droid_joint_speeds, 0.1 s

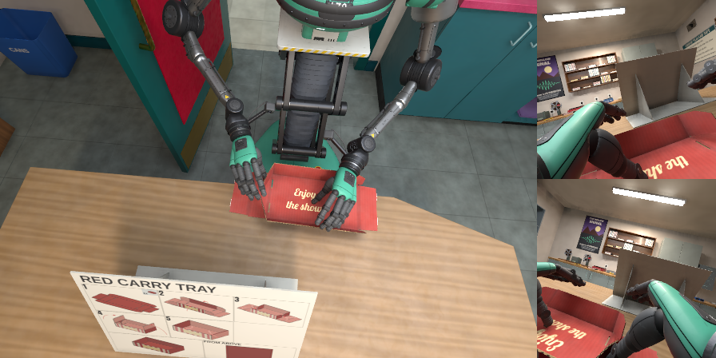R joints -3 48 -30 114 -57 -17 118, 482 -146 78, 61 47 -65, 74 -3 67, 96, tips 14 -12 123, 21 106 124, 4 107 125, -13 107 122, -28 102 103. L joints 11 22 -38 96 -44 -15 90, 536 8 52, 57 -51 -64, -75 0 -66, 96, tips 16 9 124, 21 -106 124, 4 -106 125, -13 -107 122, -28 -104 102. Torso joints 343. Base. Camera 777 -133 765, -41 0 -91, -8 100 4

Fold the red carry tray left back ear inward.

[0.19, -0.18, -0.32, 0.05, 0.22, -0.27, -0.39, 0.00, 0.000, 0.000, 0.000, 0.000, 0.000, 0.000, 0.000, 0.000, 0.000, 0.000, 0.000, 0.000, 0.000, 0.000, 0.000, 0.00, 0.00, 0.00, 0.00, 0.00, 0.00, 0.00, 0.00, 0.000, 0.000, 0.000, 0.000, 0.000, 0.000, 0.000, 0.000, 0.000, 0.000, 0.000, 0.000, 0.000, 0.000, 0.000, 0.000, 0.000, 0.000, 0.00]
